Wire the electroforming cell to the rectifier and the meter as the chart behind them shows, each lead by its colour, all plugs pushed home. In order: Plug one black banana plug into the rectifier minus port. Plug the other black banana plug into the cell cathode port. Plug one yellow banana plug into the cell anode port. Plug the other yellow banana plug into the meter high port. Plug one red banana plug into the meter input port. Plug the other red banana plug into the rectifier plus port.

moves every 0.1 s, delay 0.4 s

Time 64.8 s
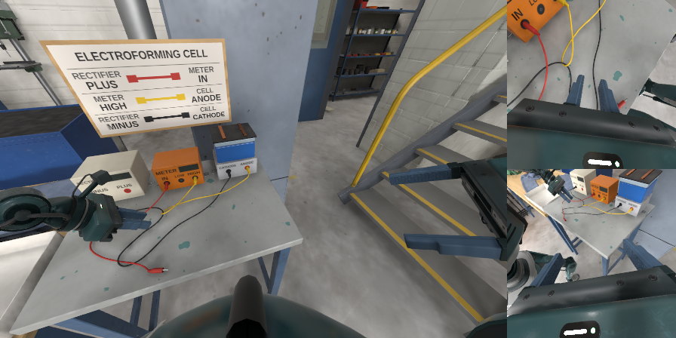C539 R555555291422552536538493592110e619588234 L426603315547579540566499425028e363543230

L503504476500518498500
L502505477501518498500e500503497
L501507478501518499500
L501509482501515499500
L501514486500511499500
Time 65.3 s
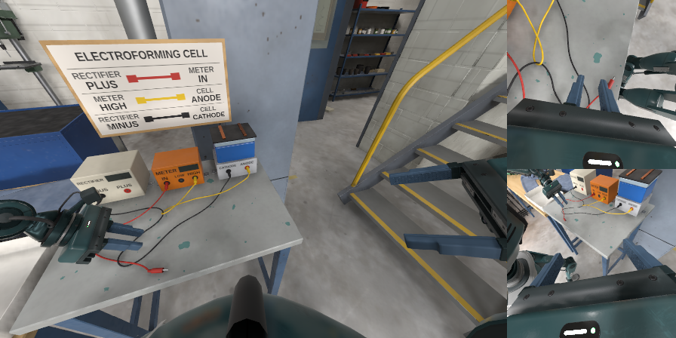C539 R555555291422552536538493592110e619588234 L427606303561576523536499407028e364541226

L501513492500507499500
L500507496
hold
hold
hold
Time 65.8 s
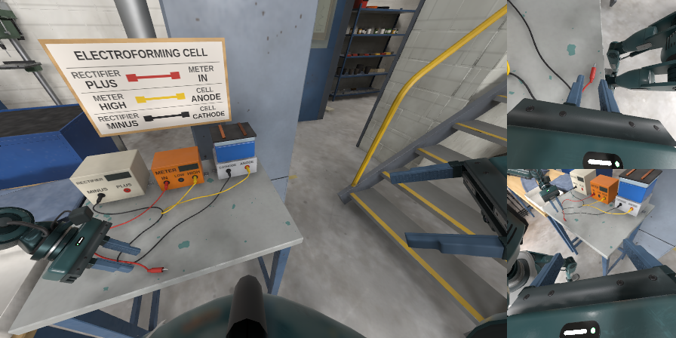C539 R555554291422552536538493592110e619588235 L428610292567574504507500400028e364542226

L507506502
L514512503500500501500
L517516502
L517516502
L514514502
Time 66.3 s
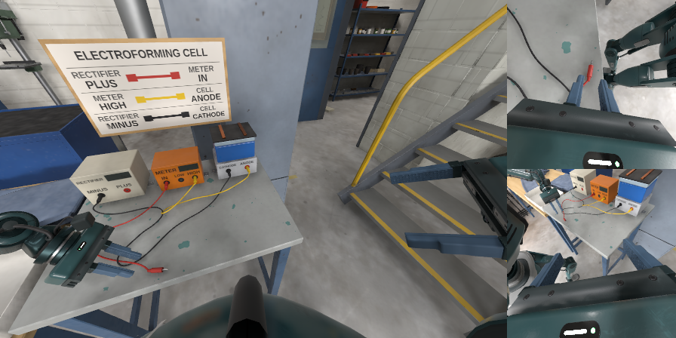C539 R555554291422552536538493592110e619588235 L428612291567574504506500400028e364542227

L510511501
L505508500
L501505500
L499503500
L500502500
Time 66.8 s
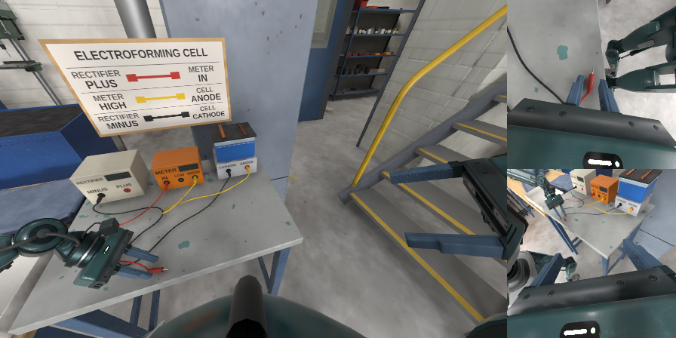C539 R555554291422552536538493592110e619588235 L437619292567575503505500400028e364546234

hold
L500501500500500500472
hold
hold
hold
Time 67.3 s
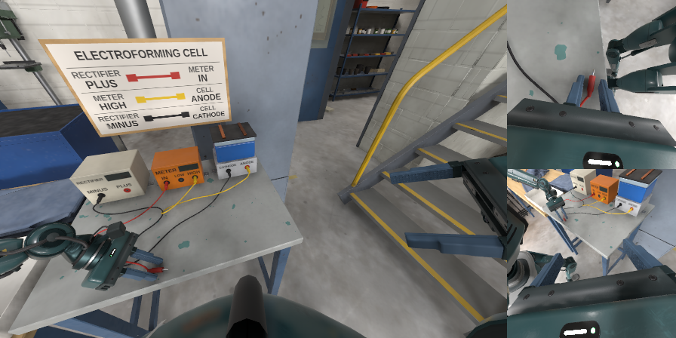C539 R555554291422552536538493592110e619588235 L437621292567575504505500400028e364546235

hold
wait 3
L499490502500499500500
L497480504500497500500
L493476509500491500500
L489478515500485500500
